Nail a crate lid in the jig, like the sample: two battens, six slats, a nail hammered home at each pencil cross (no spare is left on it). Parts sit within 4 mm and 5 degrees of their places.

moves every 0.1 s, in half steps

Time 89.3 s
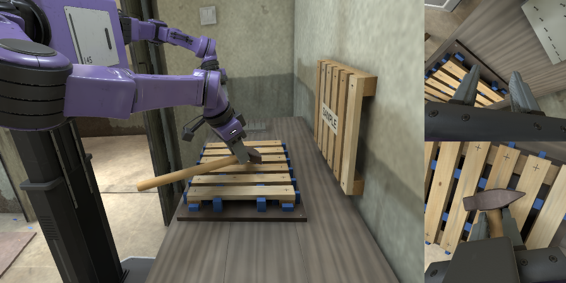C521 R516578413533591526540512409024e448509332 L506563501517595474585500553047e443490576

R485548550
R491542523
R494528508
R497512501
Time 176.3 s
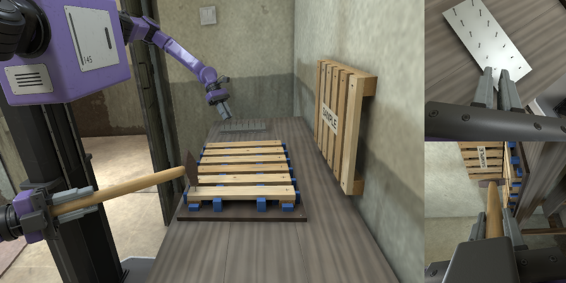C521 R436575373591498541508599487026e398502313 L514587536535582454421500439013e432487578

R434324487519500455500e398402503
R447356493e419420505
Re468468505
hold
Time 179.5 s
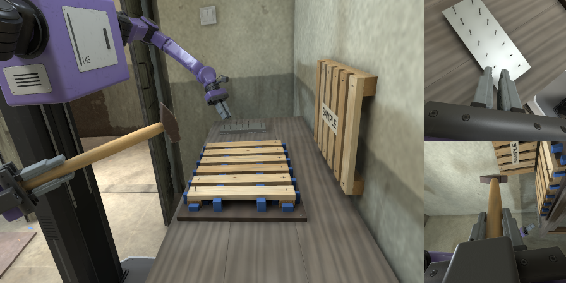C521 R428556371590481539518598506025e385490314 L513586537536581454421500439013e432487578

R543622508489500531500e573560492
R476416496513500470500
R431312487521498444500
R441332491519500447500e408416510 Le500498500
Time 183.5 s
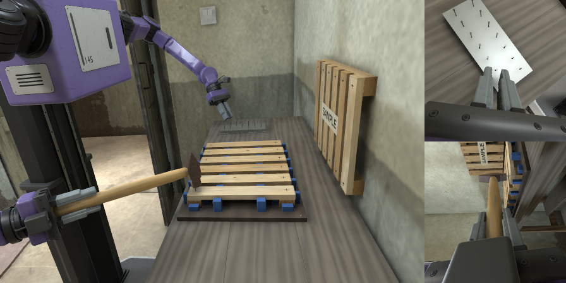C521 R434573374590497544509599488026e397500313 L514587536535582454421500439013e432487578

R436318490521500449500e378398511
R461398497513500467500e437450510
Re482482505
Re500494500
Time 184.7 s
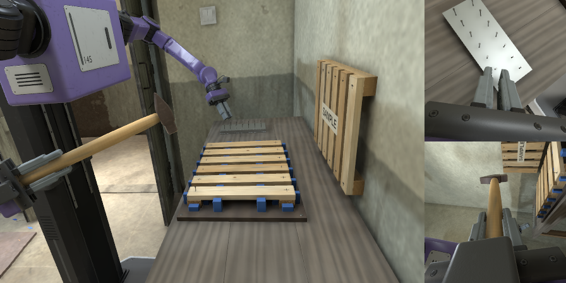C521 R426551372587476542529596496025e381487315 L514587536535581454421500439013e433487578

R499496502502504494500e516508494
R520558506497504512500
R555666516482504544500e625594484
R579748522473500569500e661622494
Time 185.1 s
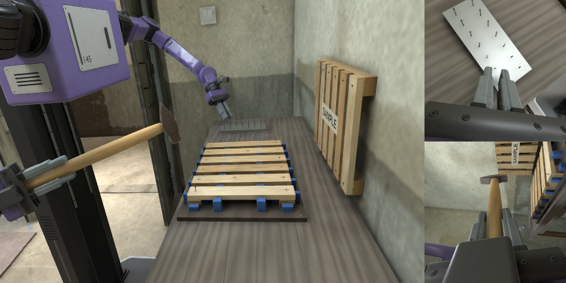C521 R428558373590484541521597492025e388493313 L513587537535581454421500439013e433487578

R544632513485500536500e584564497
R482432498510500475500
R432308485522502447500
R436314488521502449500
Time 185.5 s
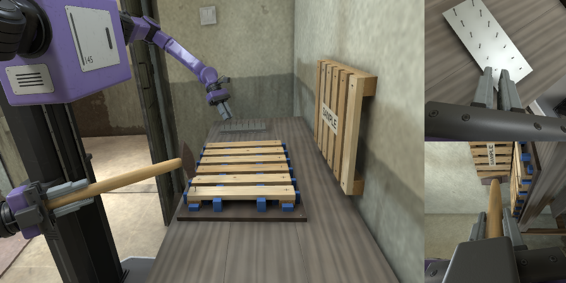C521 R431565373590489541517598491025e393497313 L514587536535582454421500439013e433487578

R472428498509500477500
R530600509489500527500
R576732516474500567500
R555662511481500545500
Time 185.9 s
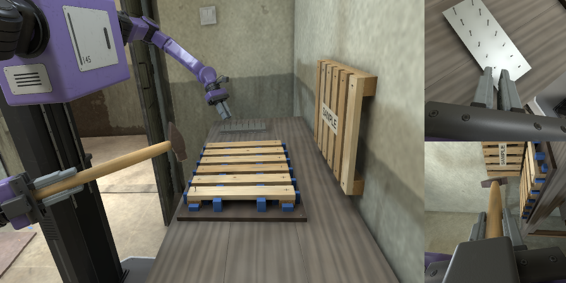C521 R431568374591493540512599488025e395498313 L513587537535581454421500439013e432487578

R496472499505498489500
R438316484522502447500e374396501
R431306484522504447500e359386501
R463396494513502467500e426444505
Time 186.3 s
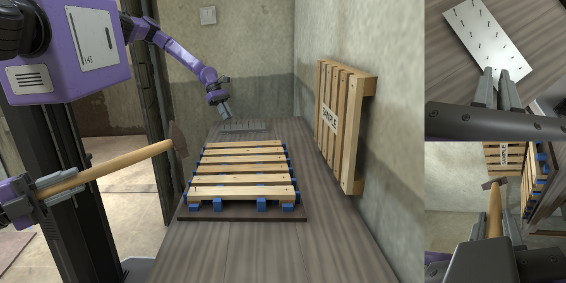C521 R429557373590482541523597493025e388493313 L514587536535581454421500439013e433487578

R525584510491502523500e553540497
R575730517474500567500e632604498
R554656513485500543500e594578497
R492460502508500484500e488490499
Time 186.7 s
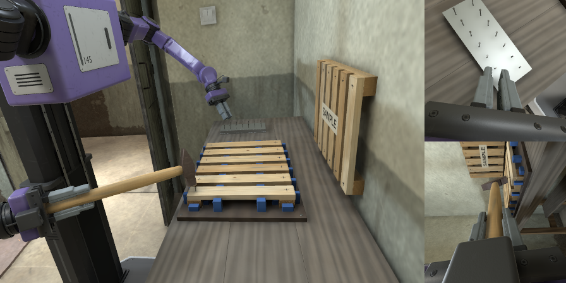C521 R435575374591500542506599486026e399502313 L514587536535582454421500439013e432487578

R442326489522502447500e401412503
R439326490519502450500e400408505
R462396498513500463500e452458506
Re486484503
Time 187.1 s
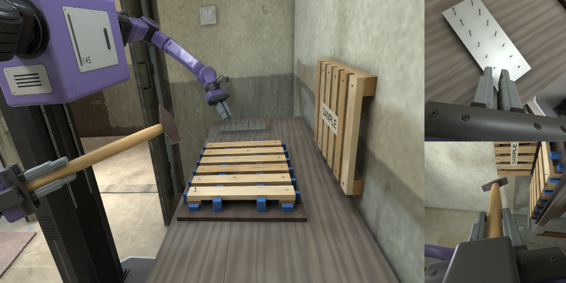C521 R427554373589478540526596494025e385491314 L513586537536581454421500439013e432487578

R502486497e498496499
Re506498499
Re508500498
Re509500497
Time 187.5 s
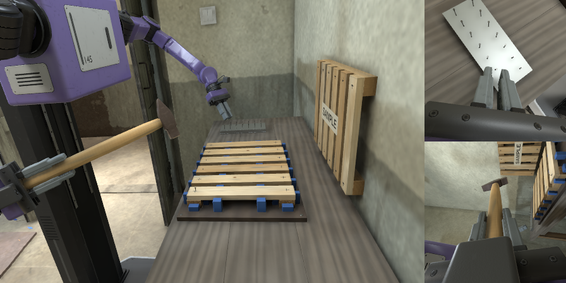C521 R427553373589477540527596494025e384490314 L514587536535581454421500439013e433487578

Re509500497
Re509500497
R504494498503500495500e507502497
Re506496499
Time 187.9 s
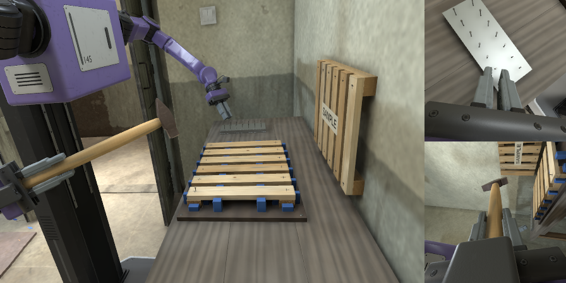C521 R427553373589477540527596494025e384490314 L514587536535581454421500439013e433487578

Re506496499
Re507498497
Re508498498
Re508498498
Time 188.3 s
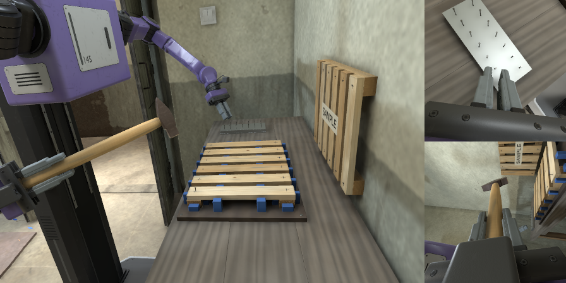C521 R427553373589477540527596495025e384490314 L513587536535581454421500439013e433487578

Re508498498
hold
hold
R541512494510500507500
R581528488518500517500
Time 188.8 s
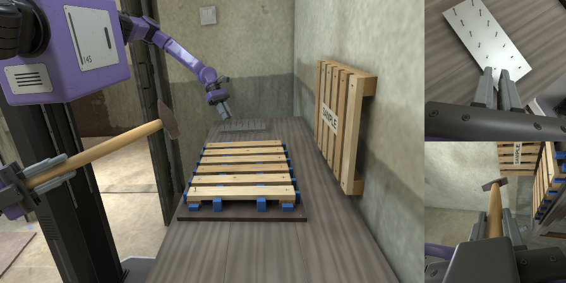C521 R429554372589479540525597496025e384490314 L513587536535581454421500439013e433487578

R616542482524500526500
R627544480526502530500
R632544481527502531500
R627548480526500530500
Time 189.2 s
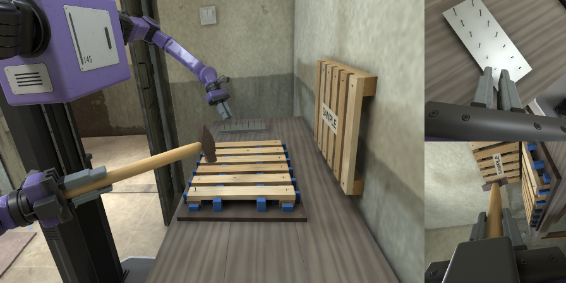C521 R449562370592492538505600508025e386491314 L514587536535581454421500439013e433487578

R606564483523500523500
R578578488517500514500e608550491
R548570494513500506500e602552497
R524550500e565536501
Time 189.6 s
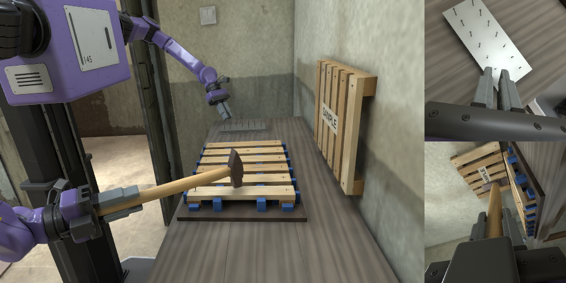C521 R461574367593499537494599516025e399497312 L514587536535582454421500439013e433487578

Re533520501
R501508503500500500510e519506501
R499500502500500500505
R500500500498500499500
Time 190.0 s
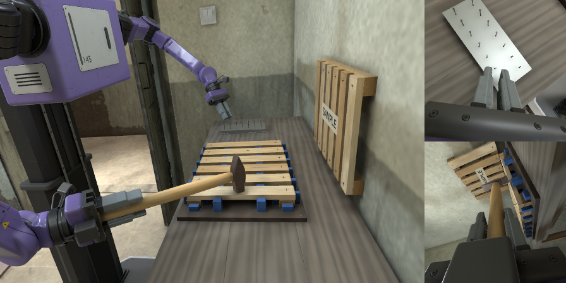C521 R462576368593500537494598516030e403500313 L513587537535581454421500439013e433487578

R504500501489500495500
R511500502478500490500
R513500506469500486500
R516500508464500485500
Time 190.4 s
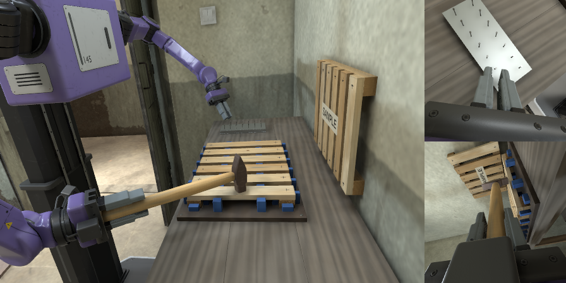C521 R463576368593499537499600505030e404500313 L513587536535581454421500439013e433487578

R518500510462500484500
R518498510464498485500
R513498506473498489500
hold
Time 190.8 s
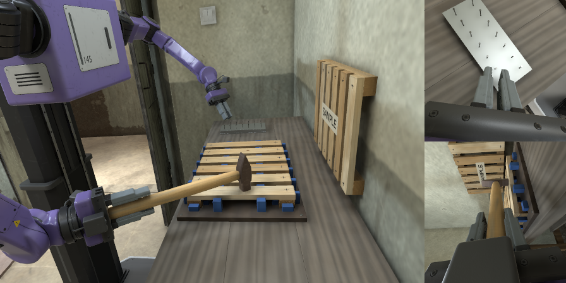C521 R465576369592499538506599487030e406501313 L514587536535581454421500439013e433487578

R502500501
hold
hold
R502500501500500500470
hold
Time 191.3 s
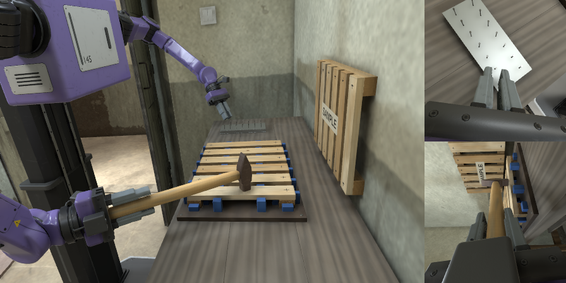C521 R465576369592500538506599486025e406501313 L513587536535581454421500439013e433487578

hold
hold
hold
hold
R498492499
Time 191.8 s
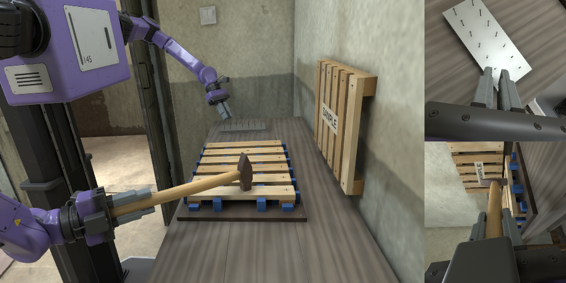C521 R466576370592500539506599485025e406500313 L513587536535581454421500439013e433487578

R499462497
R498432499
R500432500
R499450502
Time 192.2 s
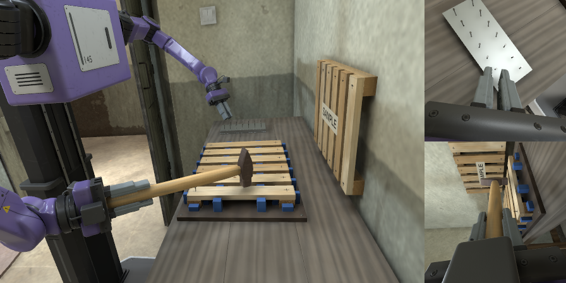C521 R466569369592503538503599485025e395495312 L514587536535581454421500439013e433487578

R499474502
hold
hold
hold
